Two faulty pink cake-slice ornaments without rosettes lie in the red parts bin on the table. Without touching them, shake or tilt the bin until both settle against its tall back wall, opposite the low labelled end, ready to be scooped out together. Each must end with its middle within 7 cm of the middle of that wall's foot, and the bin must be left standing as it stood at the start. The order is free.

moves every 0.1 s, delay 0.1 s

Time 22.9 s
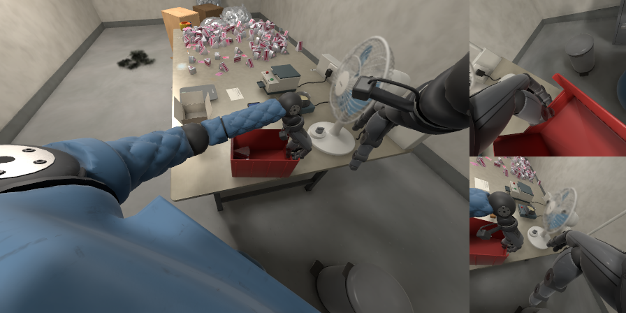C553 R567563306500600500554500584096t517487622i529606624m506607625r482607621e617520239 L555623343480598505404479521000t517461623i524443624m506447625r487451621e470581326

L499491499t500501500i500498500m500498500r500497500
L499485499t500502500i500498500m500498500r500497500
L500477500t500506500i501494500m500493500r499492500
L500470500t500512500i501488500m500487499r499487500
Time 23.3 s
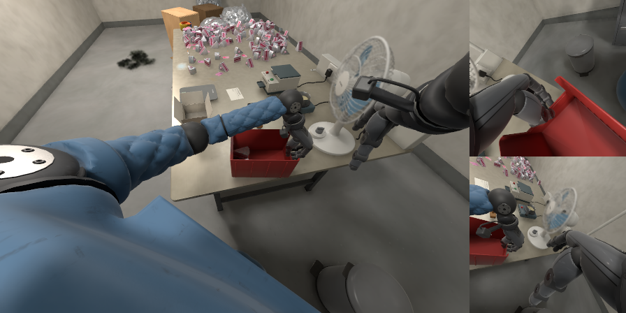C553 R567563306500600500554500584096t517487622i529606624m506607625r482607621e617520239 L555620343480598505404479521003t517463623i525441624m506445625r487448620e470580327

L499461499t500516501i502484501m500484500r498483500
L499454499t500518501i502482501m500485500r498482501
L499454499t500519500i502481500m500483500r498481501
L499459499t500518500i502483500m500482500r498479500
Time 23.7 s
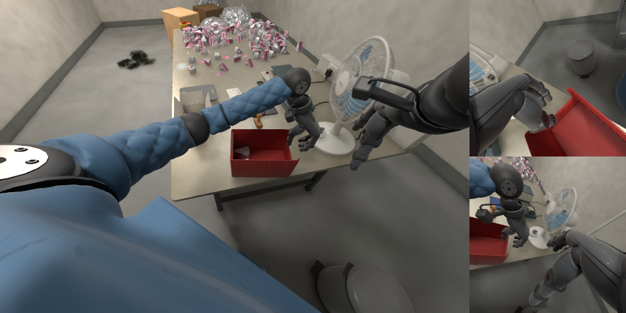C553 R567563306500600500554500584096t517487622i529606624m506607625r482607621e617520239 L555604344480598505404479521035t517478624i526425625m506428625r485431621e472574330

L500468499i501490500m500486500r499486500
L500477499i500497500r499491500
L499487499i500501500r500497500
hold
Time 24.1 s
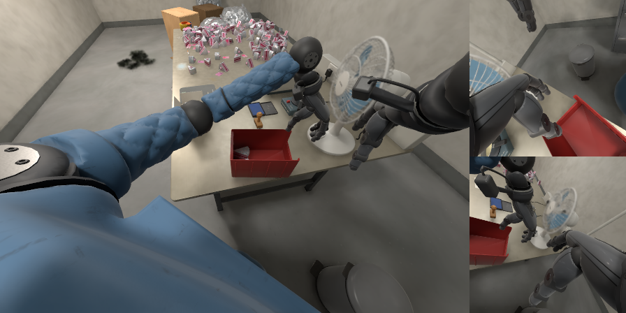C553 R567563306500600500554500584096t517487622i529606624m506607625r482607621e617520239 L555590344480598505404479521069t517496624i528409625m506411625r484411621e474567333

hold
hold
hold
hold
